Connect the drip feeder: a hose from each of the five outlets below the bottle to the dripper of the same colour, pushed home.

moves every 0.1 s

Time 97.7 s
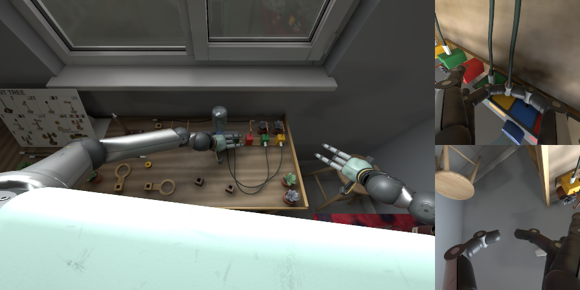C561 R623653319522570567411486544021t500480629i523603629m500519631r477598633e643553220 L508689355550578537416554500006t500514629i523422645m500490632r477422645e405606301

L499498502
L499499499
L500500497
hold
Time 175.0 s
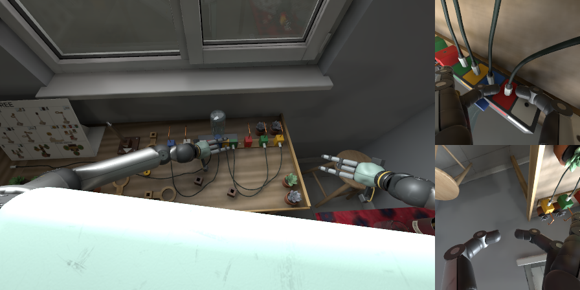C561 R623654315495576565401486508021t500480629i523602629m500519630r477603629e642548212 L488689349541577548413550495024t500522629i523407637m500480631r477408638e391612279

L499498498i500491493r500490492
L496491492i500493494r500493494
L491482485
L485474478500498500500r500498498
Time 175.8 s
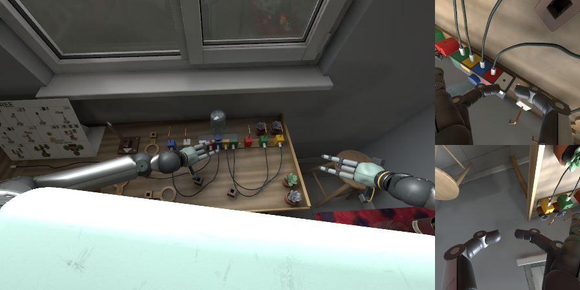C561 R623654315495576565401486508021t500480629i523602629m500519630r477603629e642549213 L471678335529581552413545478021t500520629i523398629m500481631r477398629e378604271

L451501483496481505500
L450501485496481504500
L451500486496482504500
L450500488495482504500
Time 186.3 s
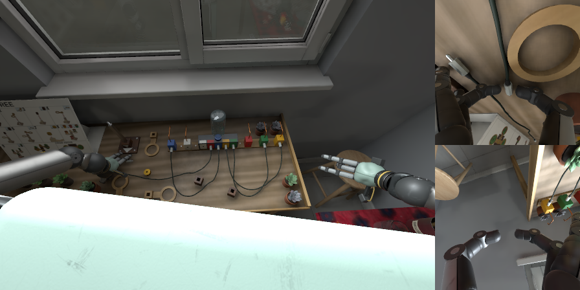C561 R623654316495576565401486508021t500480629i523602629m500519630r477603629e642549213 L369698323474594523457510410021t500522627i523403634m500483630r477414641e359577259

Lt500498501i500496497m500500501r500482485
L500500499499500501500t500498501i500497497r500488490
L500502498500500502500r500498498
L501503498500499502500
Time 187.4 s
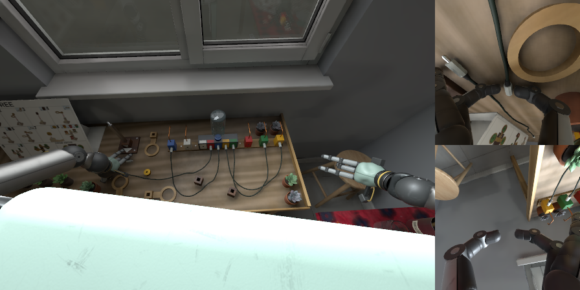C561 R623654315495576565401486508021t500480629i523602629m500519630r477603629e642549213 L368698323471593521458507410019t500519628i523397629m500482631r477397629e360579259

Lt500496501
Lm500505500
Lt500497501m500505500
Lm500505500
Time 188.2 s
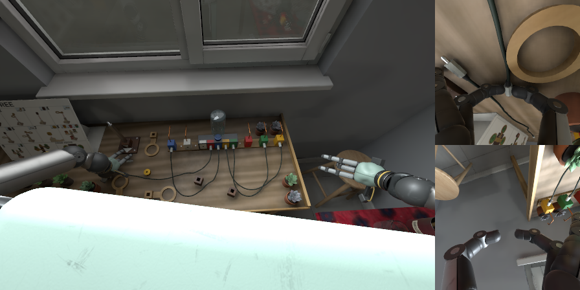C561 R623654316495576565401486508021t500480629i523602629m500519630r477603629e642549213 L368699323471593521458507409007t500515627i523398630m500490629r477398630e360579259

L501504500t500483489i500506505m500526479r500506505
Lt500482489i500506505m500526480r500506505
Li500506505r500506505
Li500506505r500507505
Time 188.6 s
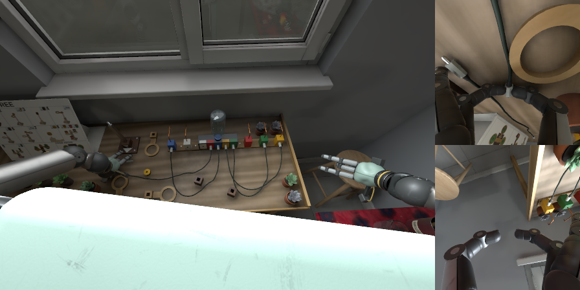C561 R623654316495576565401486508021t500480629i523602629m500519630r477603629e642549213 L368699323471593521458508410006t500515627i523402633m500491629r477405636e360579259

Li500506505m500527480r500507505
L500505499
Li500506505r500507504
L499499500500500500500i500508506r500506504
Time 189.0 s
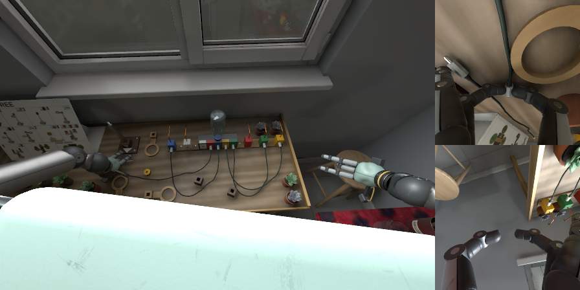C561 R623654316495576565401486508021t500480629i523602629m500519630r477603629e642549213 L368699324471593522458508410006t500515627i523403634m500491629r477408638e359579259

L499490499
L499479498499500501500t500482487r500507504
L501464498t500485490i500504502m500523483
L504454499501502500500t500488492i500504502m500518488r500505503
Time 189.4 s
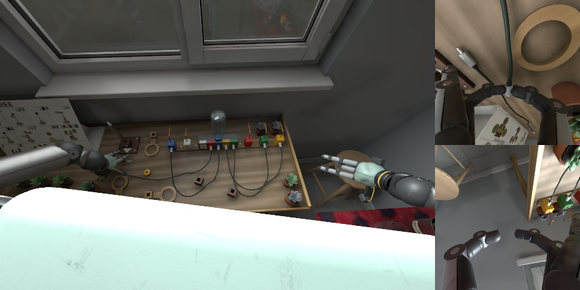C561 R624654315495576565401486508021t500480629i523602629m500519630r477603629e643548212 L369690323471593522458508410006t500515628i523411640m500491630r477416643e358571259

L514453503503506497500t500491495m500514492r500505503
L524457507505510494500t500489493i500505502m500517489r500504502
L531462510507513492500t500487492i500505503m500519487r500501500
L534467510508515491500t500485490i500505502m500522484r500498499
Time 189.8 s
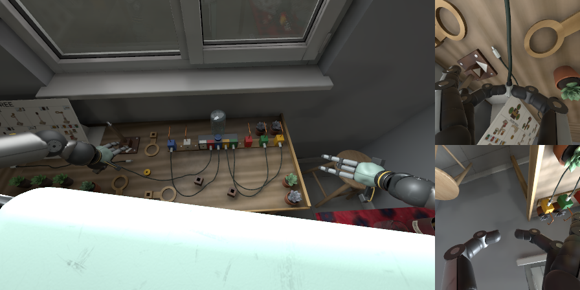C561 R623654315495576565401486508021t500480629i523602629m500519630r477603629e642549213 L378671327481593532447518417006t500515628i523417643m500491630r477420645e355552261

L535469510508516491500t500483489i500504502m500524482r500499499
L534469511507516491500t500482487i500502501m500526479r500501500
L534469511507515490500i500503501r500501500
L534469511506515489500t500480486m500529478r500502500
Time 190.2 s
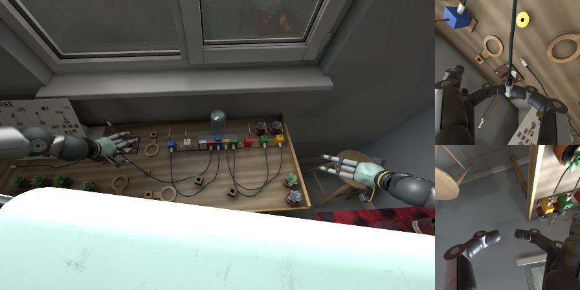C561 R623654315495576565401486508021t500480629i523602629m500519630r477603629e642549213 L394658332503590544433534434006t500514628i523420645m500491630r477420644e355538262

L533470510505515489500r500502501
L533470511505516489500
L534469511505516489500t500482487m500527479r500502501
L536468511505515489500t500483488i500501500m500525481
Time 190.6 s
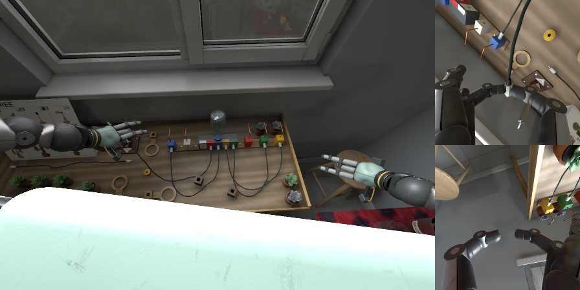C561 R623654315495576565401486508021t500480629i523602629m500519630r477603629e642549213 L410645337527584547426549454005t500514629i523423645m500491631r477422645e357530261

L537467511504514489500t500486491m500521486r500502501
L538466511503514489500t500489493i500502501m500516490r500502501
L539466510503513490500t500490494i500500501m500515492r500501500
L539467509502511490500t500489493i500499500m500516490
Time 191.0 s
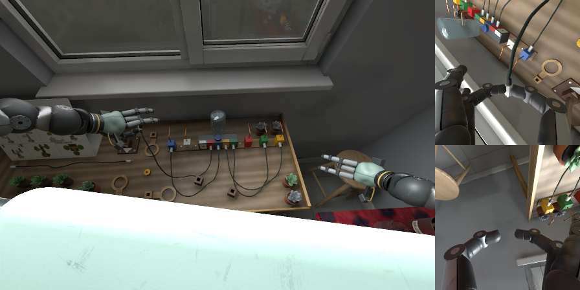C561 R623654315495576565401486508021t500480629i523602629m500519630r477603629e642549213 L427630342549576543427562472005t500514629i523424646m500491631r477424646e356530261

L540466510502510490500t500490493m500515491r500499499
L540466509502509491500
L541466509502507492500
L540466508501505493500r500499500
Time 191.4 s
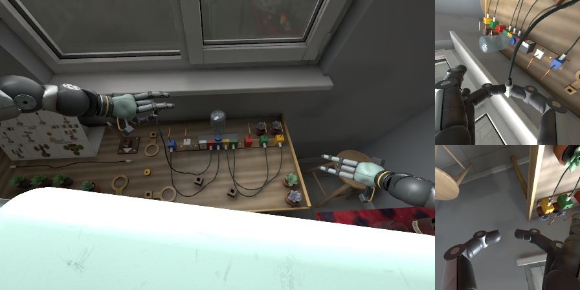C561 R623654315495576565401486508021t500480629i523602629m500519630r477603629e642549213 L446615347564567538433573483005t500514629i523423646m500491631r477423645e355544262

L539467508501505493500e509580516
L541466508501505493500
L542466508501505493500
L542468507501505493500
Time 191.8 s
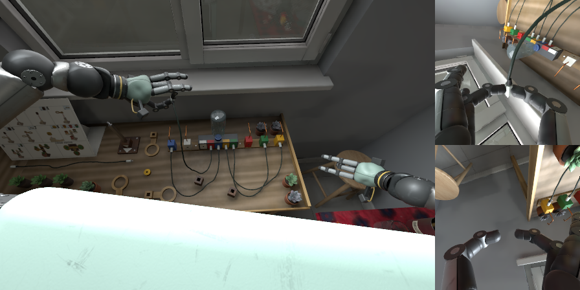C561 R624654315495576565401486509021t500480629i523602629m500519630r477603629e643549212 L464601350573559534441580488005t500514629i523423645m500491631r477423645e361573273

L544469506501505494500
L545473503501505494500
L548482499502506495500
L550494494502507497500
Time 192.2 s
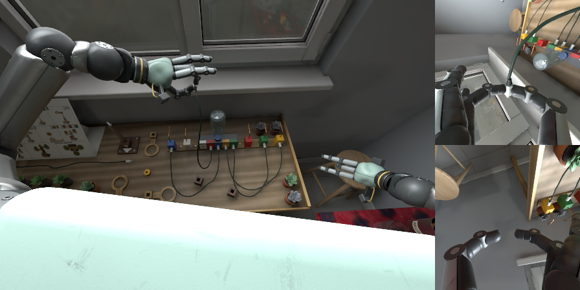C561 R623654315495576565401486508021t500480629i523602629m500519630r477603629e642548212 L481590352580553529447584493005t500514629i523423645m500491631r477423645e374583290

L547510488503508500500
L541524482504508503500
L532534479504507504500
L526539477505506505500t500488492m500517489
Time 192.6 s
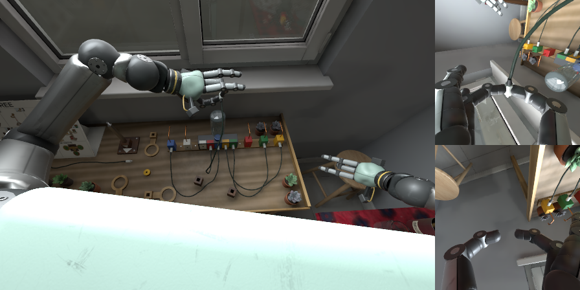C561 R623654315495576565401486508021t500480629i523602629m500519630r477603629e642548212 L502599346582554521444583505006t500514629i523423645m500491631r477423645e385591298

L522540477505506505500t500490493m500514491
L520538479505505505500
L516531484504504504500
L511522488503503503500
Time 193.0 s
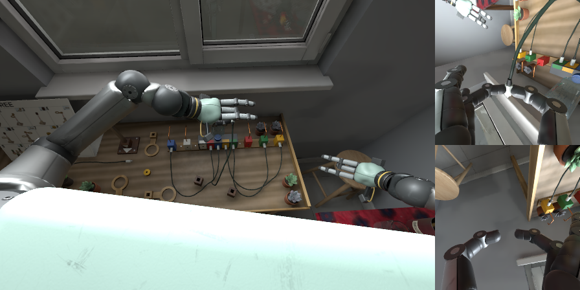C561 R623654315495576565401486508021t500480629i523602629m500519630r477603629e642548212 L512616337579559518439577515006t500514629i523423645m500491631r477423645e392599296

L505511494
hold
hold
L498499499
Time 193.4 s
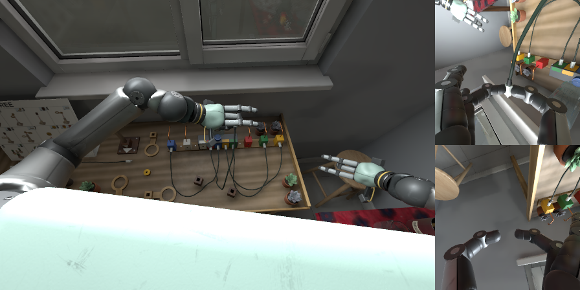C561 R623654315495576565401486508021t500480629i523602629m500519630r477603629e642548212 L513619336578560518438576517006t500514629i523423645m500491631r477423645e393601296

hold
hold
L498499499
hold
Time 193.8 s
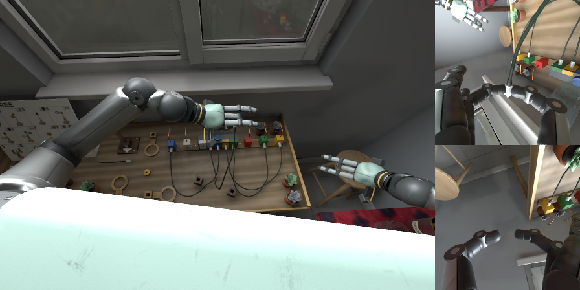C561 R623654315495576565401486508021t500480629i523602629m500519630r477603629e642548212 L513619336578560518438576517006t500514629i523423645m500491631r477423645e393601296

hold
hold
hold
L503507495500501501500
L508517492501501502500
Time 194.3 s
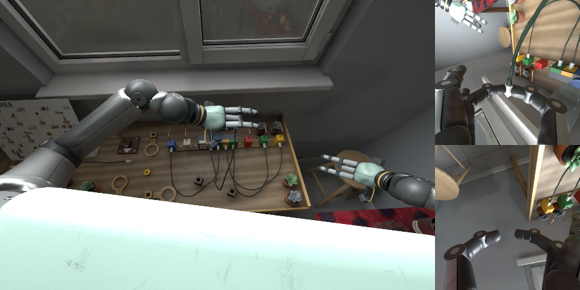C561 R623654315495576565401486508021t500480629i523602629m500519630r477603629e642548212 L514621335578560518437576517006t500514629i523423645m500491631r477423645e393602296

L513526489502501503500
L516533486502501504500
L517537485502501505500
L519540487501500505500
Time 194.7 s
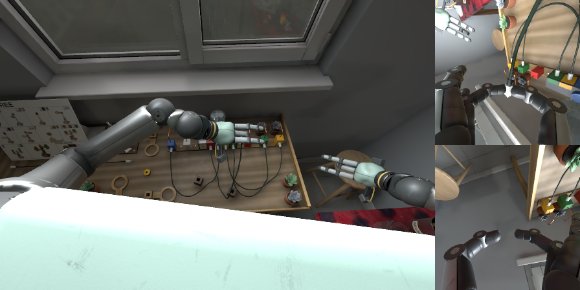C561 R623654315495576565401486508021t500480629i523602629m500519630r477603629e642548212 L522637330574565518432571520006t500514629i523423645m500491631r477423645e399608293

L518542491501499505500t500489493m500516491
L517543495500498506500t500487491i500499500m500519488
L516543499499496506500t500485490m500521486
L515544503498495506500t500483488m500524483
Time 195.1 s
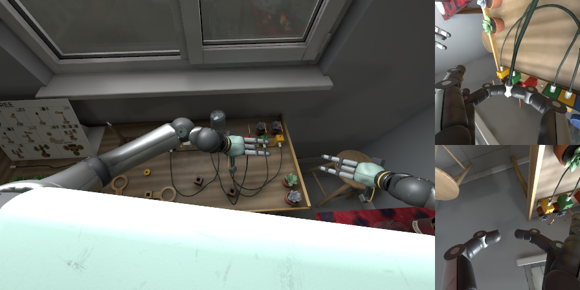C561 R623654315495576565401486508021t500480629i523602629m500519630r477603629e642548212 L529656328567572520426565517005t500514629i523422645m500491631r477423645e409616290

L513543508497494506500t500482487m500526480
L512544512496492506500t500480485m500529477
L512543515496491506500
L511541516495491506500
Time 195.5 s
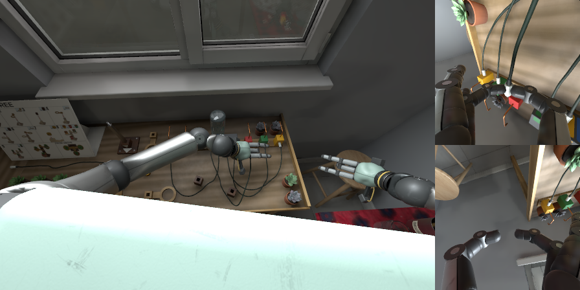C561 R623654315495576565401486508021t500480629i523602629m500519630r477603629e642548212 L535676334557579522419558504005t500514629i523422645m500491631r477423645e420621289

L508536519495493505500
L506531522497495503500
L502521522499496501500
L499512518
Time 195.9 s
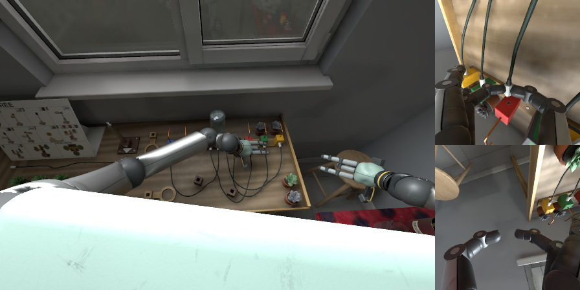C561 R623654315495576565401486508021t500480629i523602629m500519630r477603629e642548212 L537688344553582523416555496005t500514629i523422645m500491631r477423645e430621291

L498505510500500500500t500482486m500528479
L499500503t500485489i500502500m500523484r500503501
Lt500488491i500503501m500518488r500505502
Lt500490493m500515491r500503501
Lr500499500
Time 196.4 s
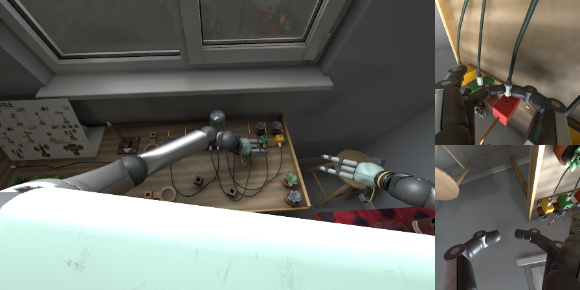C561 R623654315495576565401486508021t500480629i523602629m500519630r477603629e642548212 L537689345553582522416555496005t500514629i523424646m500491632r477426647e431621293

L499499502i500499500
L499500504500501500500
L499500505
L498500505500501500500
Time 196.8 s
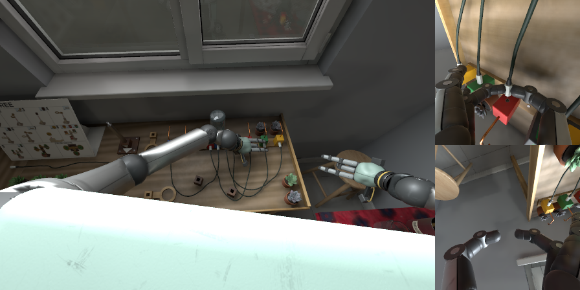C561 R623654315495576565401486508021t500480629i523602629m500519630r477603629e642548212 L537689347553582522416555497005t500514629i523423646m500491632r477424646e432620294

L498499506
L499499507i500499499r500499499
L499499505
L498498504
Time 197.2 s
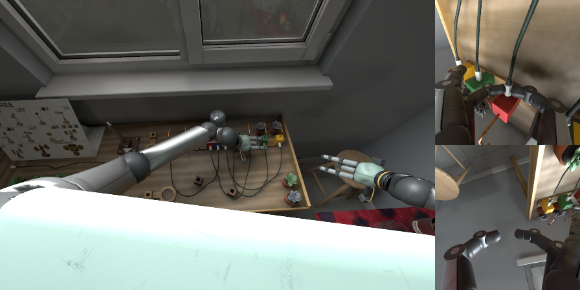C561 R623654315495576565401486508021t500480629i523602629m500519630r477603629e642548212 L536689350553582522416555497005t500514629i523423646m500491632r477423646e433619295

L498498504t500488492m500518489
L497499504t500486490m500521486
Lt500484488m500523484
Lt500483487m500526481
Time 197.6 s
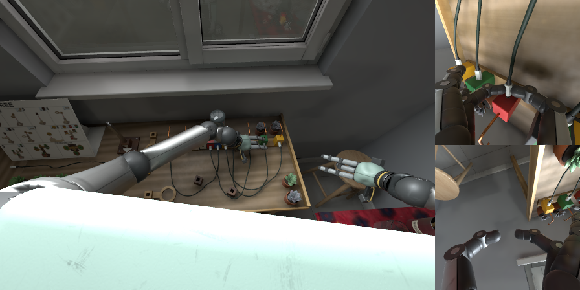C561 R623654315495576565401486508021t500480629i523602629m500519630r477603629e642548213 L536689351552582522416554497005t500514629i523422645m500491631r477423645e433619296

Lt500481485m500528478
L498498503t500480484m500529477
hold
L497498504
L497498506
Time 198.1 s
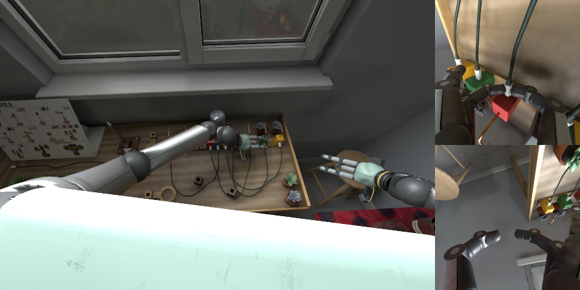C561 R623654315495576565401486508021t500480629i523602629m500519630r477603629e642549213 L536689351552582522416554497005t500514629i523422645m500491632r477423645e433619296

L497498507
L497498508
L497497508
L497497509
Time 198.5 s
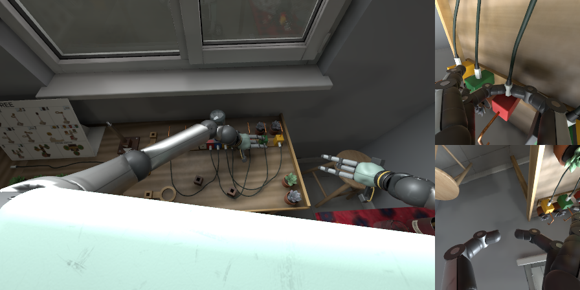C561 R623654315495576565401486508021t500480629i523602629m500519630r477603629e642549213 L536689352552582521416554497005t500514629i523422645m500491632r477423645e434619297

L496497510
L496497510
L496497510
hold
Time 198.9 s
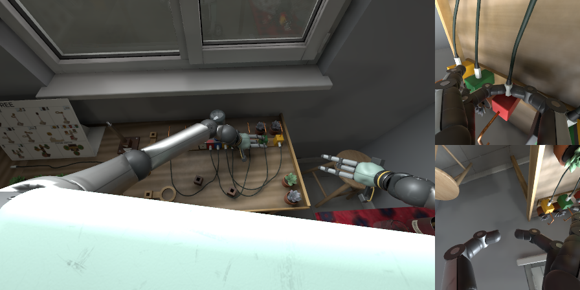C561 R623654316495576565401486508021t500480629i523602629m500519630r477603629e642549213 L536689352553582521416554497005t500514629i523422645m500491631r477423645e434619297

hold
Lt500481486m500529474
hold
hold
L496497507
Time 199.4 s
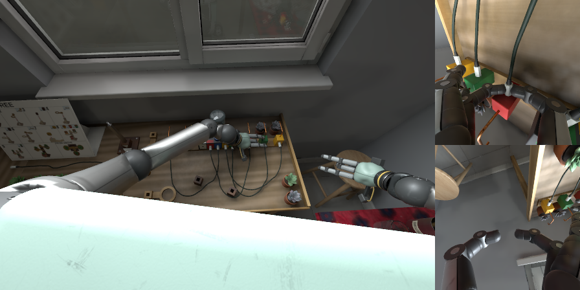C561 R623654315495576565401486508021t500480629i523602629m500519630r477603629e642549213 L536689353552582521416554497005t500514629i523422645m500491631r477423645e434618297

L495497508
hold
hold
L497498505
L498498502
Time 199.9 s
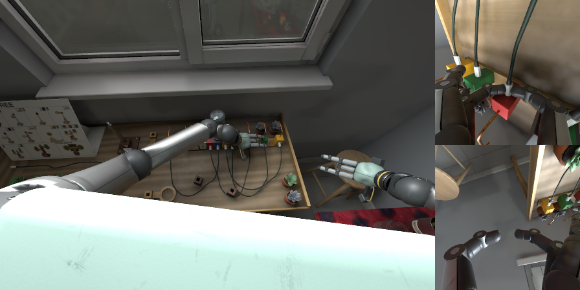C561 R623654315495576565401486508021t500480629i523602629m500519630r477603629e642549213 L536690353552582522416554497005t500514629i523422645m500491631r477423645e434618297

L499499499
L499499497
L499499497
Lt500483487i500501500m500527477
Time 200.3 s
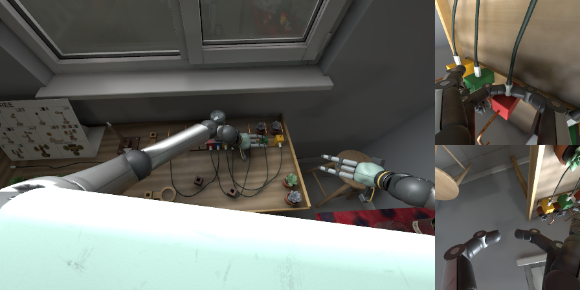C561 R623654315495576565401486508021t500480629i523602629m500519630r477603629e642548212 L536689352552582522416554497005t500514629i523422645m500491631r477423645e434619296

Lm500527478r500501500
Lm500527477
Lt500486490m500523483r500500501
Lt500495497m500509495r500499500
Lt500501500m500501500
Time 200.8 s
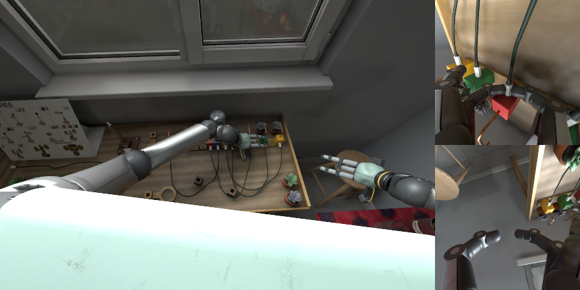C561 R623654315495576565401486508021t500480629i523602629m500519630r477603629e642548212 L536689352553582522416554497005t500514629i523423645m500491632r477423645e434619296

Lm500499500
Lt500501500
Lt500501499m500499499
Lt500503499m500497499
Lt500507499i500491496m500492499r500492496
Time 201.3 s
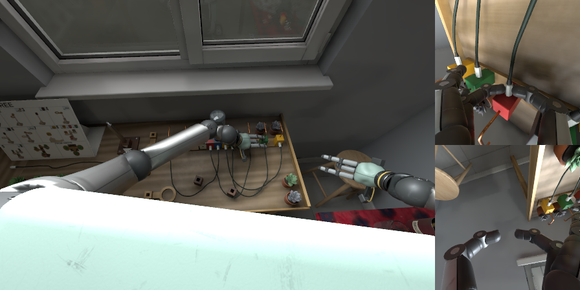C561 R623654315495576565401486508021t500480629i523602629m500519630r477603629e642548212 L536689352553582522416555497009t500516629i523423645m500489631r477423645e434619296

Lt500509500i500484491m500491499r500485492
Lt500509500i500485492m500494500r500483490
L497500499i500484489r500485490
Lt500506500i500488491r500488491
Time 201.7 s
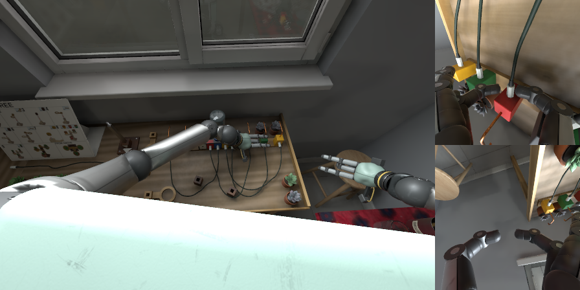C561 R623654315495576565401486508021t500480629i523602629m500519630r477603629e641548212 L537689352553582522416555497023t500522629i523408637m500481631r477407636e434619296

L495499498i500491493r500491493
L493490492i500494496
L490481484t500503500i500498499
L485474476500501501500t500502500i500499499e478500496
